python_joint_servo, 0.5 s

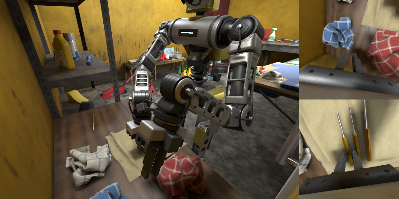R joints 55 -19 -73 45 45 -84 -30, 439 137 840, 4 1 -100, -100 -2 -4, 21. L joints 24 21 -2 103 14 -101 96, 513 323 957, 42 11 -90, -91 0 -42, 20. Torso joints 485. Base. Camera 628 517 1269, -46 -76 -46, -85 52 -2
right.servo_j([0.959, -0.332, -1.267, 0.790, 0.784, -1.465, -0.529])
right.gripper.move(0.021)
left.servo_j([0.422, 0.360, -0.041, 1.802, 0.250, -1.770, 1.668])
left.gripper.move(0.020)
torso.move(0.485)
base.move(0.000, 0.000, 0.000)

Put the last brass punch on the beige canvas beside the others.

right.servo_j([0.955, -0.194, -1.268, 1.082, 0.742, -1.556, -0.407])
